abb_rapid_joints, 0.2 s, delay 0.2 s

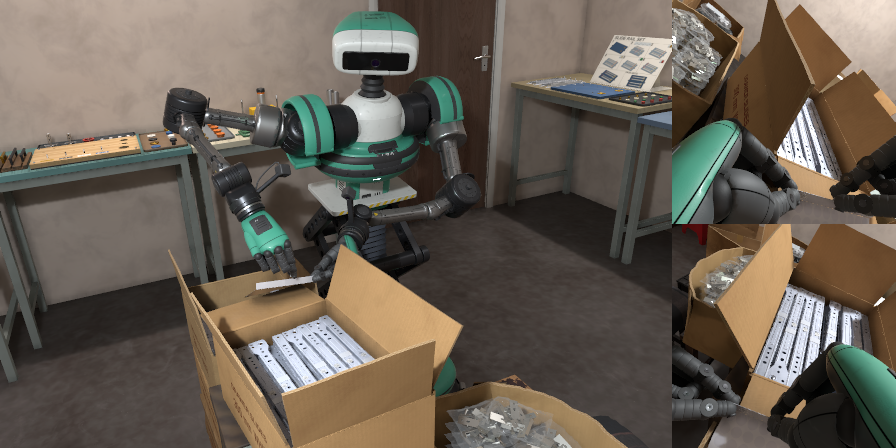R joints 43 113 -46 115 118 -35 6, 446 -415 951, 1 29 -96, 100 -2 1, 0, tips 16 41 124, 16 52 126, 6 44 64, -10 42 57, -22 42 52. L joints 57 -11 -82 81 -18 -47 154, 447 -360 923, 15 -97 -21, -98 -18 11, 0, tips 16 -43 124, 17 -52 126, 7 -45 63, -10 -43 56, -22 -42 51. Torso joints 211. Base. Camera 1391 -742 1483, -83 38 -40, 44 90 -5
T_ROB_R: MoveAbsJ [43.2,113.2,-45.6,114.7,118.2,-34.6,5.6], vmax, fine, tool0;
T_ROB_R: g_MoveTo 0.0;
T_ROB_R: Set_thumb [15.5,41.2,124.3];
T_ROB_R: Set_index [16.5,52.0,125.8];
T_ROB_R: Set_middle [6.2,44.4,64.0];
T_ROB_R: Set_ring [-10.3,41.5,57.1];
T_ROB_R: Set_little [-21.8,41.6,51.6];
T_ROB_L: MoveAbsJ [57.0,-10.8,-81.6,81.2,-17.7,-47.2,153.9], vmax, fine, tool0;
T_ROB_L: g_MoveTo 0.0;
T_ROB_L: Set_thumb [15.7,-43.3,124.0];
T_ROB_L: Set_index [16.8,-52.2,125.6];
T_ROB_L: Set_middle [6.6,-44.8,62.9];
T_ROB_L: Set_ring [-10.4,-42.8,55.7];
T_ROB_L: Set_little [-22.1,-41.6,50.7];
Set_torso [211.1];
Set_base [0.0,0.0,0.0];

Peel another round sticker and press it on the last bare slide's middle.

T_ROB_R: MoveAbsJ [37.9,109.3,-38.0,110.3,110.8,-38.9,9.7], vmax, fine, tool0;
T_ROB_R: Set_thumb [16.1,48.2,121.2];
T_ROB_R: Set_index [17.5,43.8,123.5];
T_ROB_R: Set_middle [6.3,44.5,64.0];
T_ROB_R: Set_ring [-10.5,41.7,57.0];
T_ROB_R: Set_little [-21.1,40.7,52.1];
T_ROB_L: MoveAbsJ [57.0,-10.9,-81.6,81.0,-17.7,-47.0,153.9], vmax, fine, tool0;
T_ROB_L: Set_thumb [19.2,-67.7,112.7];
T_ROB_L: Set_index [21.6,-26.4,112.2];
T_ROB_L: Set_ring [-10.7,-42.2,56.2];
T_ROB_L: Set_little [-21.5,-41.7,51.5];
Set_base [0.0,0.1,0.0];
